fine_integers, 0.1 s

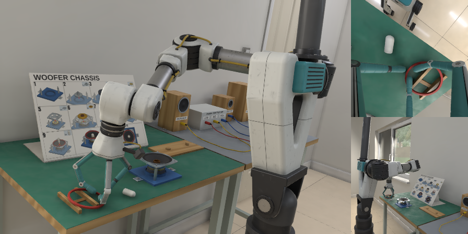R 370 269 -13, 12 2 -99, -1 100 2, 22, tips 0 -17 167, 15 9 168, -15 9 167. Base. Camera -274 763 435, 63 -75 -23, -74 -66 12
37016,26884,-1334,-188,30203,362,2187,0,-1746,16731,1471,868,16769,-1522,857,16747,0,0,0

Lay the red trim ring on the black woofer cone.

37113,26916,-1747,-189,30185,390,2226,0,-1737,16762,1496,892,16784,-1540,867,16777,4,0,0
